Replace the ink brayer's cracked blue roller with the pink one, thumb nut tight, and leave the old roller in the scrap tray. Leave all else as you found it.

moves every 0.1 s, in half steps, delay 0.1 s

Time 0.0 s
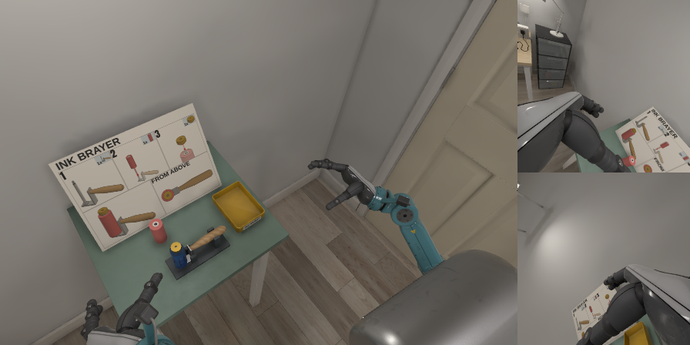C553 R552676373405496470472481594096t515488623i521606624m504606625e644728322 L455648294488545588589465530096t515512623i521394624m504394625e466623191

hold
R500496500e505494502 L500496500
R502484499e515478505 L501484497e505482496
R501470497e520460507 L501470497e508464494
R501458497e521448509 L501458497e511452495
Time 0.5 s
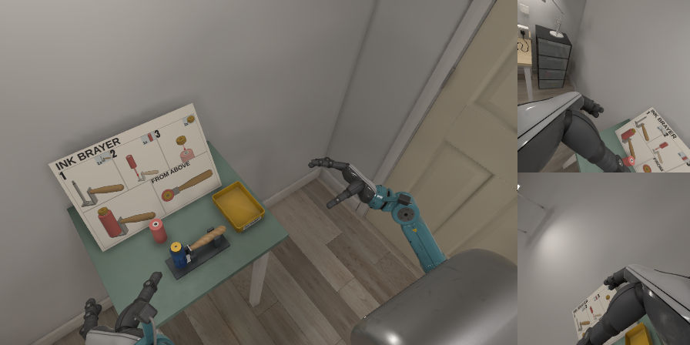C553 R552672373405496470472480594096t515488623i521606624m504606625e647723323 L455644294488545588589465530096t515512623i521394624m504394625e467619190

R500450500e518444512 L502448499e511446495
R500448500e514444512 L502448499e512444497
R500452500e511448506 L500454500e509446496
R500458500e510450502 L500460500e507450497
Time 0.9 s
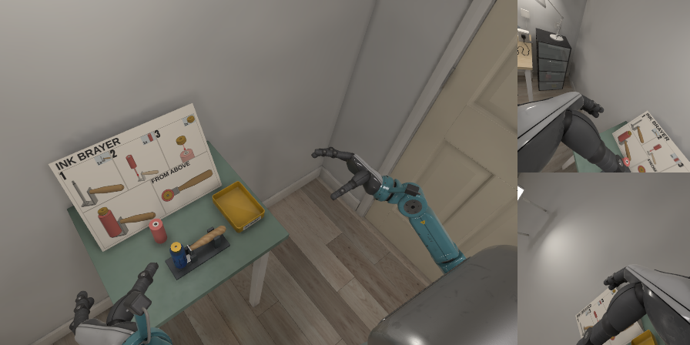C553 R552661372405496470472481594096t515488623i521606624m504606625e650711325 L456633294487545588588465531096t515512623i521394624m504394625e470608189

R500460500e510452502 L500460500e507452497
R500460500e510452502 L500460500e507452497
R500462500e509452501 L498460501e506452498
R500460500e510450502 L498460501e504452500
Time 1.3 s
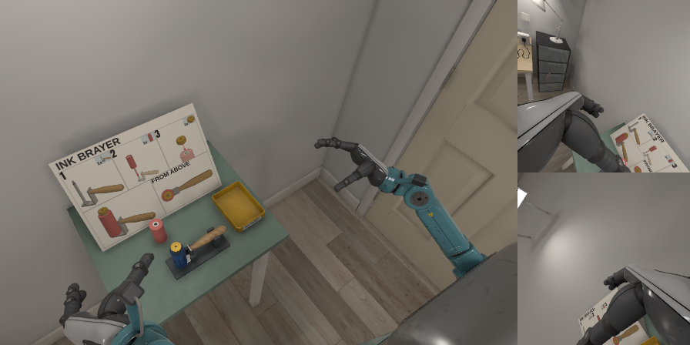C553 R552653372405496470472481594096t515488623i521606624m504606625e652701326 L456624294488545588589465530096t515512623i521394624m504394625e471597189

R500460500e510450502 L500460500e504452500
R499460503e510448504 L501458502e506450500
R499460503e510448504 L499460503e504450500
R501468502e513448501 L498468501e503454501
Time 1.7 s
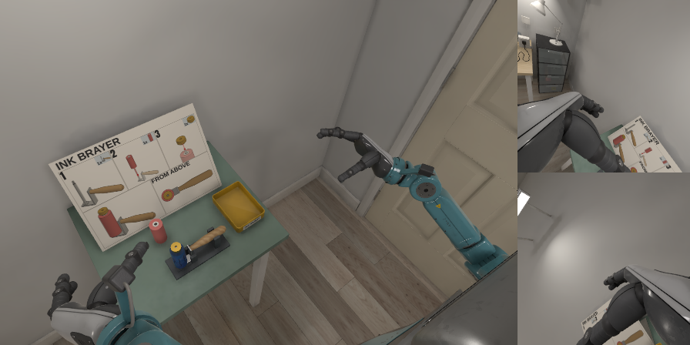C553 R552644373405496470472481594096t515488623i521606624m504606625e654689327 L455615294488545588589465530096t515512623i521394624m504394625e472586189

R500480500e517456499 L498482501e500466500
R498494501e512476504
hold
hold
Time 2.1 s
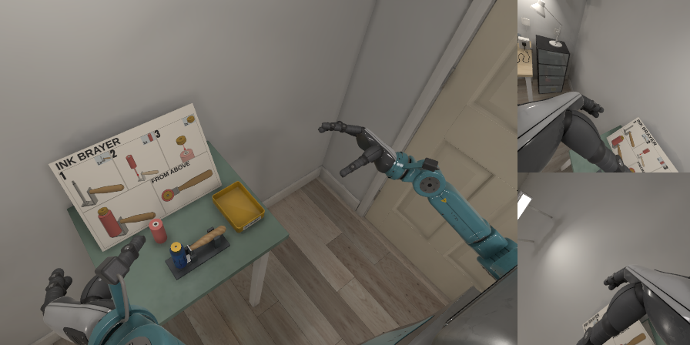C553 R552642373405496470472481594096t515488623i521606624m504606625e657683327 L455614294488545588588465530096t515512623i521394624m504394625e472582189

hold
hold
B501499500
B504492501
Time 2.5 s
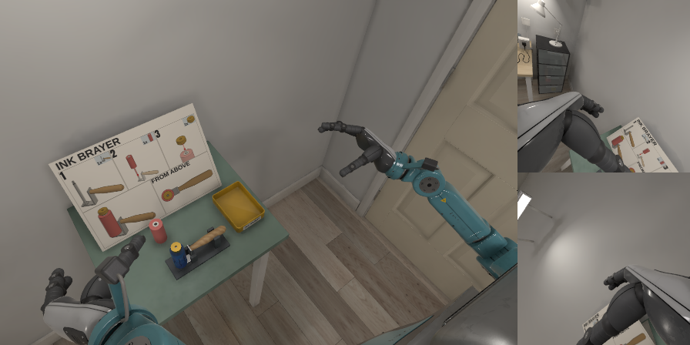C553 R552641373405496470472481594096t515488623i521606624m504606625e657684327 L455613294488545588589465530096t515512623i521394624m504394625e472582189

B510481502
R504502505 B517469504
B522459505
B526453506
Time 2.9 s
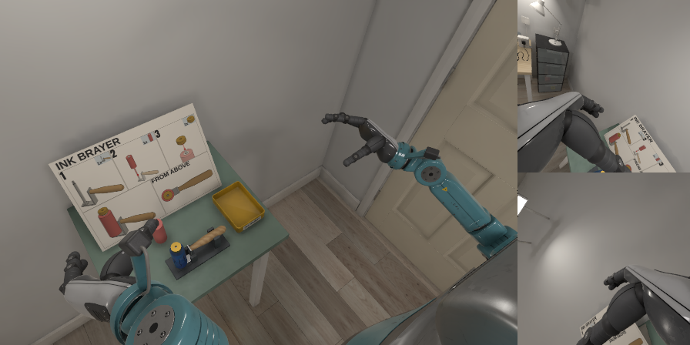C553 R557641385405496469471481594096t515488623i521606624m504606625e662684341 L461613305487545588588465531096t515512623i521394624m504394625e479582201

B528449507
B529448507
B528449506
B526453505
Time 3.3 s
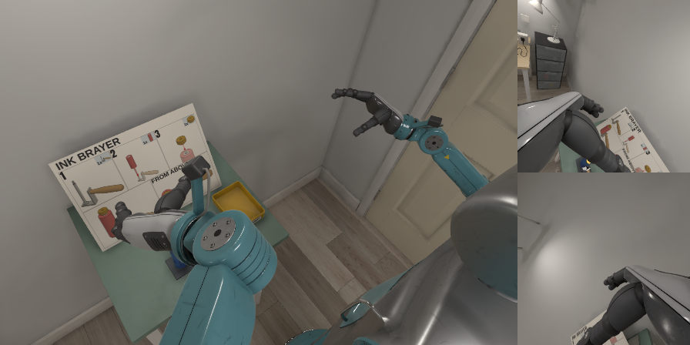C553 R566642409406496467469481593096t515488623i521606624m504606625e672684366 L472613327485545588588465533096t515512623i521394624m504394625e492582223

B522460505
B516470504
B510481503
B504492501
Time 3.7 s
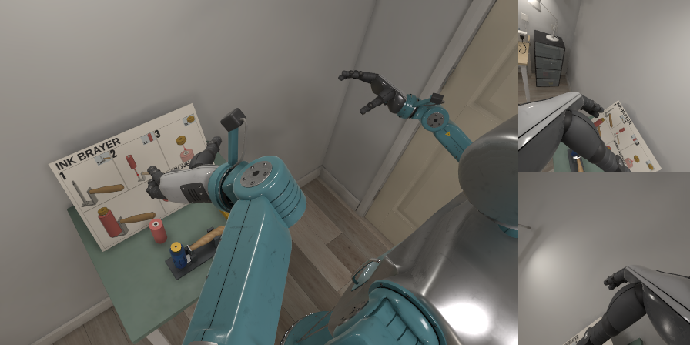C553 R572642424406496466468481593096t515488623i521606624m504606625e678683382 L479613341484545588587465534096t515512623i521394624m504394625e500582236

hold
hold
hold
hold
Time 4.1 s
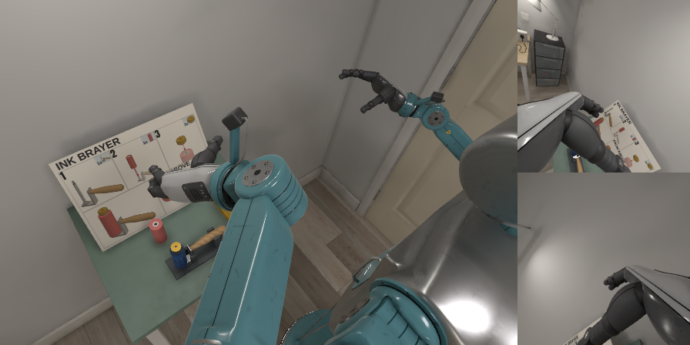C553 R572641423406496466468481593096t515488623i521606624m504606625e678684382 L478613340484545588587465534096t515512623i521394624m504394625e500582236

hold
hold
hold
hold
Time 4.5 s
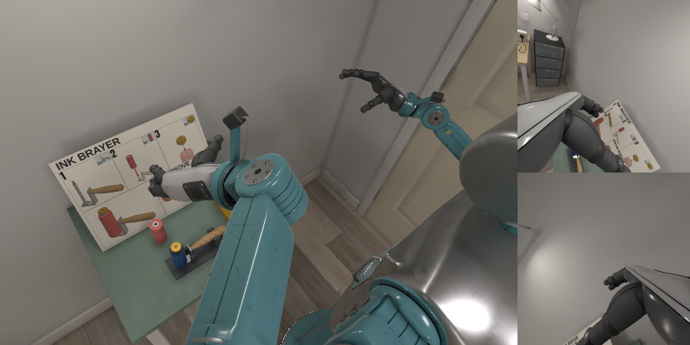C553 R572641423406496466468481593096t515488623i521606624m504606625e678684382 L478613340484545588587465534096t515512623i521394624m504394625e500582236

Li498500500m500512501
Li496500500m500543488
Li495500500m501559464
Li496500500m502546454
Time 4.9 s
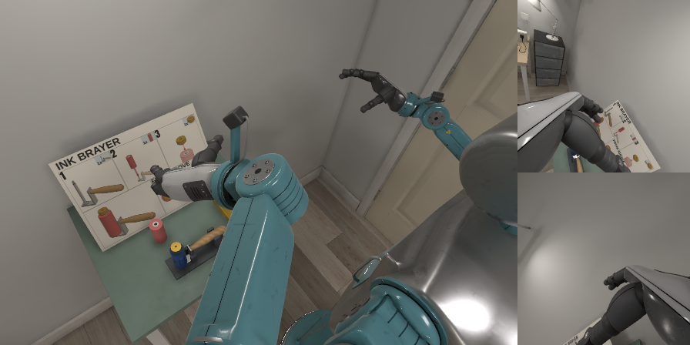C553 R572642423406496466468481593096t515488623i521606624m504606625e678684382 L479613340484545588587465534082t515512623i518394624m504435614e500582236

Lm502522464
hold
Lm500502493
Lm500500495
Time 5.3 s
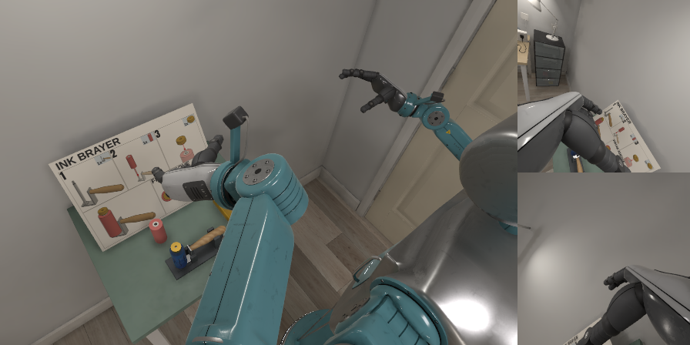C553 R572642423406496466468481593096t515488623i521606624m504606625e678684382 L479613340484545588587465534072t515512623i516395624m506457578e500582236

hold
L503504503502502495500
L512512508505504485500
L519522514511504474500
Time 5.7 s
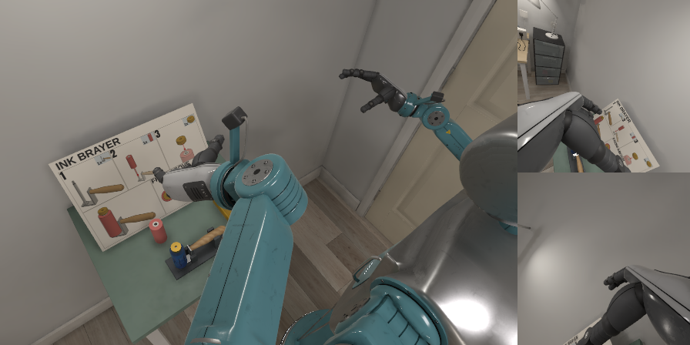C553 R572641423406496466468481593096t515488623i521606624m504606625e678684382 L480614341487544589586460533072t515512623i516395624m506456574e499583236

L527528519515506463500e484522498
L538530523519508451500e480530493
L548526527525510440500e476540495
L556520531531510429500e474548494
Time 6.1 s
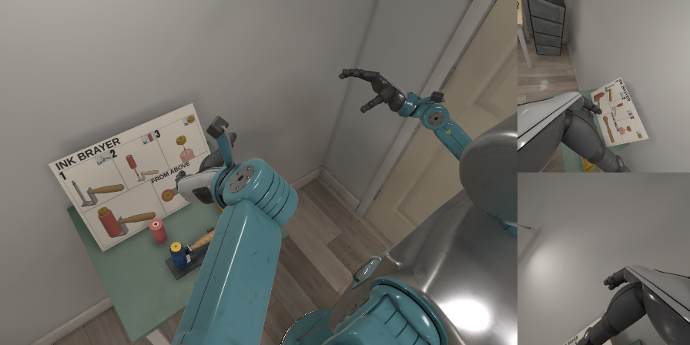C553 R572641423406496466468481593096t515488623i521606624m504606625e678684382 L489620346506532594567429520072t515512623i516395624m506456574e495589236

L561508533535508418500e472556495
L561492533539504408500e472564495
L554472531542502398500e472574495
L537452526544498388500e474582494
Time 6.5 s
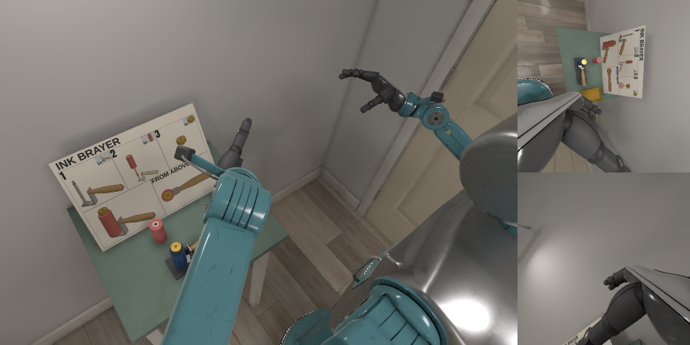C553 R572642423406496466468481593096t515488623i521606624m504606625e678684382 L502617354518495598507400494072t515512623i516395624m506456574e489602235

L512436519547492380500
L481430512549486373500
L444434502547482368500
L406448492545476364500
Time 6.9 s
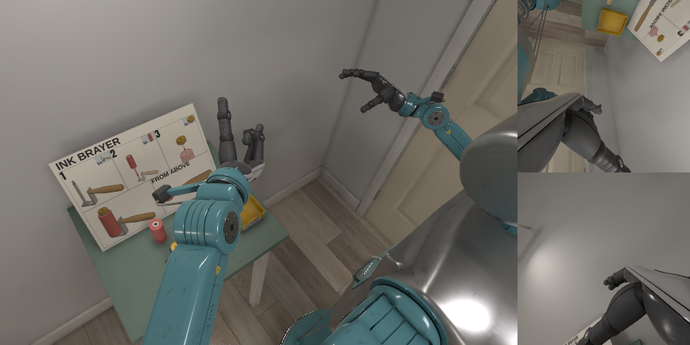C553 R572642423406496466468481593096t515488623i521606624m504606625e678683382 L497601356484458589430441460072t515512623i516395624m506456574e486621233

L375478481541472359500
L355516470537468356500
L347562462533466356500e523604497
L354606457527464357500e529606501
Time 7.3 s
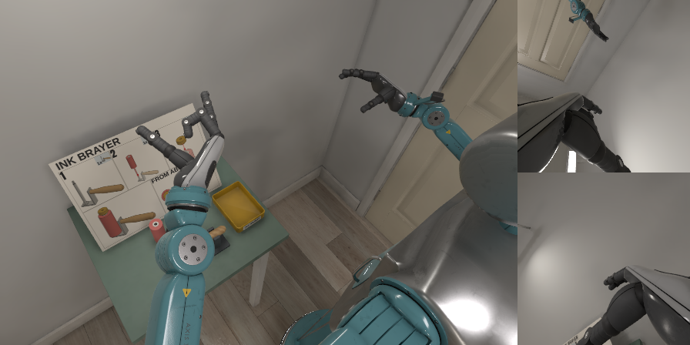C553 R572641423406496466468481593096t515488623i521606624m504606625e678683382 L465605349430485569431539439072t515512623i516395624m506456574e488642232

L375650455520464357500e536598502
L409680454514466362500e542588502
L449698456509468366500e546582502
L487706458505472368500e552578504
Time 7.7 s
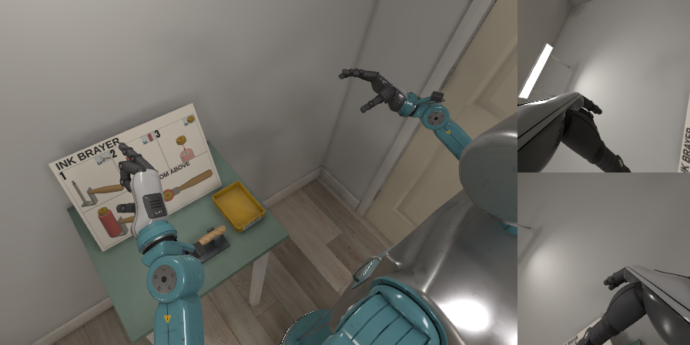C553 R572641423406496466468481593096t515488623i521606624m504606625e678683382 L445644339435555553515577439072t515512623i516395624m506456574e497661233

L515690459511472376500e559576506
L525648461520466396500e561570507
L522610465525462416500e558562510
L520586470524462429500e557552511
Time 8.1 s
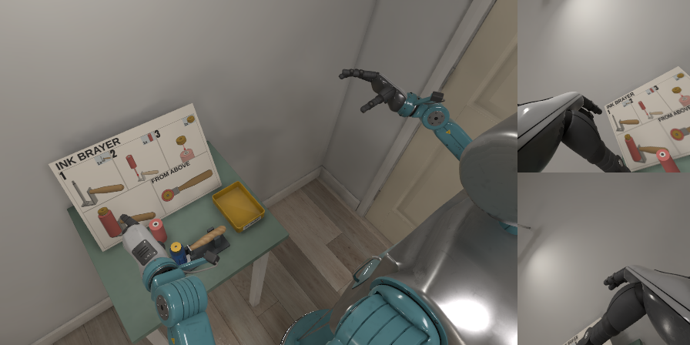C553 R572642423406496466468481593096t515488623i521606624m504606625e678684382 L451679331481582554580545460072t515512623i516395624m506456574e510677234

L520576474522464439500e553544513
L519564477518468449500
L518554480515474457500
L515542485512480467500
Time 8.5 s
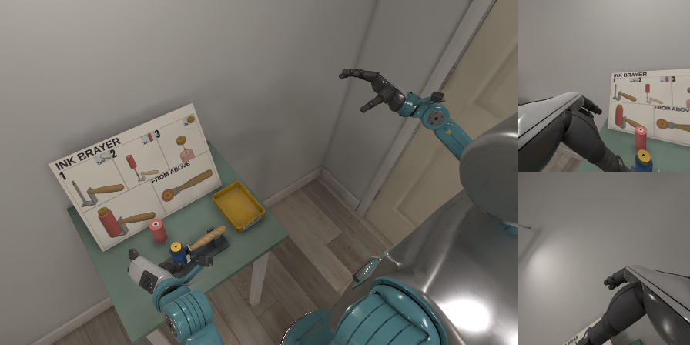C553 R572642423406496466468481593096t515488623i521606624m504606625e678684382 L456693326500577564598512486072t515512623i516395624m506456574e521685236

L513532490507484475500
L508520494505490485500
L504508498501496493500
hold
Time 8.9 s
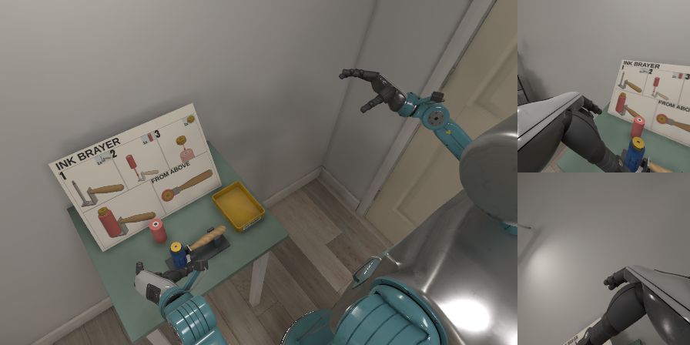C553 R572642423406496466468481593096t515488623i521606624m504606625e678684382 L458698325504574567600500494072t515512623i516395624m506456574e525688238

hold
L501508508504500500500t500497501i500508502
L501518517511502500500t500492501i500514501
L501528523515504500500t500489501i500516501e516510506
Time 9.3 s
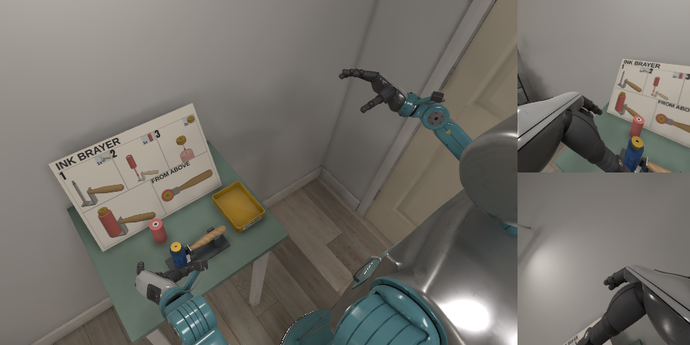C553 R572642423406496466468481593096t515488623i521606624m504606625e678684382 L458700327505572570600500493065t515509624i516402625m506456574e526689239

L500534530520504500500t500489501i500512500e516510508
L501540534523504499500t500488500i500511500
L502542536523504497500t500488500i500513500
L501540534521504498500t500489500i500506500
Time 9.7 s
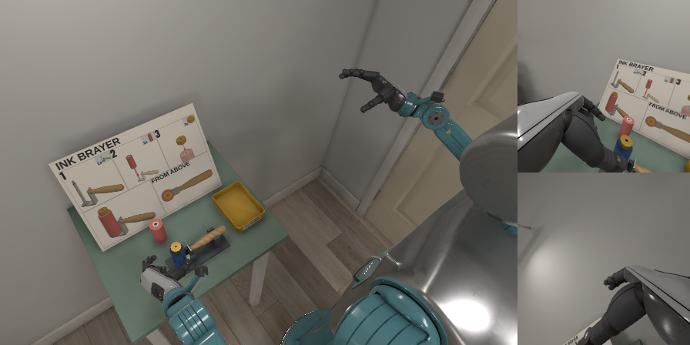C553 R572641423406496466468481593096t515488623i521606624m504606625e678683382 L458707334508560580600500490042t515495625i516418625m506456574e529691241

L501534532519504499500t500489500i500505500
L502526525513502499500t500495500i500506500
L503520523508500499500t501477496i502526494m500500497
L502516521t500499500i500501500m500501500
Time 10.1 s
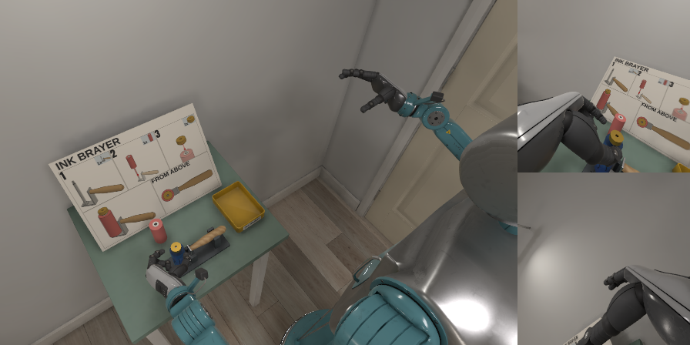C553 R572642423406496466468481593096t515488623i521606624m504606625e678683382 L459713341510551585599500488025t515483624i516430625m506456574e529692245

L502514521502502499500t500494499i500502499
L501512519t499507501i498486502m500500502
L502512516502500499500i499493501
L502506510
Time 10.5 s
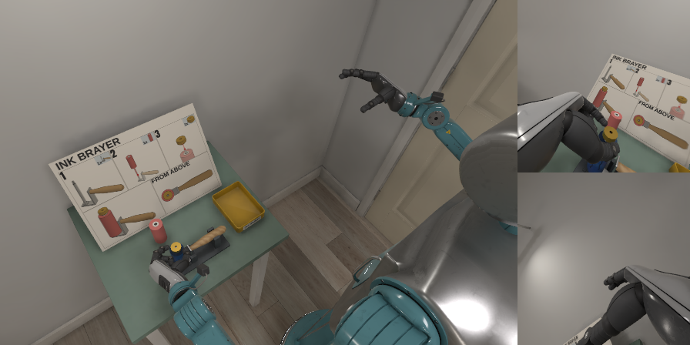C553 R572642423406496466468481593096t515488623i521606624m504606625e678683382 L459716345511550586599500488025t515481624i515426625m506457574e529694248

hold
L500500500
hold
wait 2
Le487492490
